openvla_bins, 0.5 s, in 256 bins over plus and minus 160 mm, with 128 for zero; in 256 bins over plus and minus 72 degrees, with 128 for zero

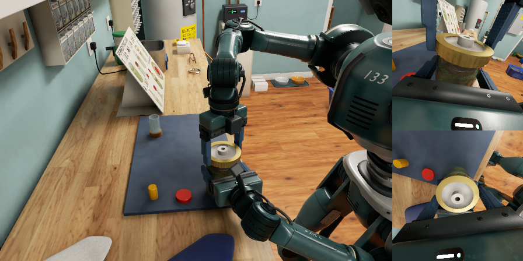R 68 56 731, 4 86 51, 81 -33 49, 90. L 66 95 765, -30 -42 86, 95 -18 24, 85. Base. Camera 578, -2 -85 -53

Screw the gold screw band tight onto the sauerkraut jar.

128 128 127 130 161 148 243 128 128 128 128 128 128 174 128 128 128
